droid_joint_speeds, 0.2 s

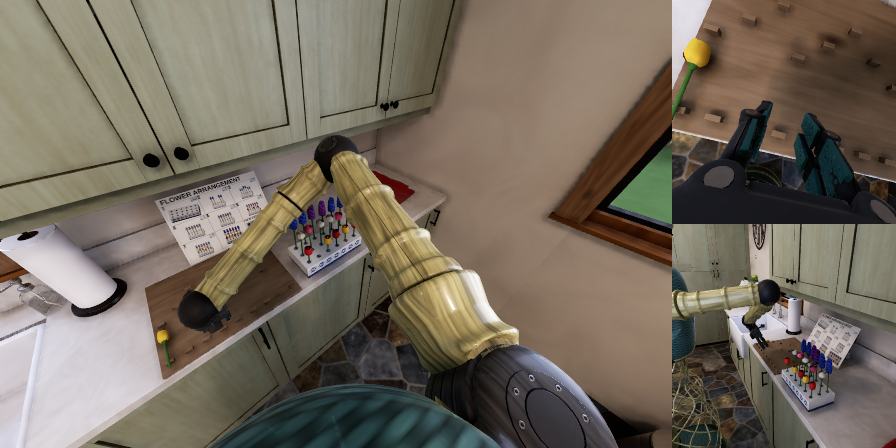R joints 101 15 57 119 54 65 110, 631 89 80, 46 5 -88, 12 -99 0, 41. Torso joints 832. Base. Camera 123 -46 770, 65 -41 -64, -53 -85 0

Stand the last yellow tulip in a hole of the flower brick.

[-0.04, -0.37, 0.22, -0.59, 1.06, -0.15, -0.67, 0.63, 0.000, 0.000, 0.000, 0.00]
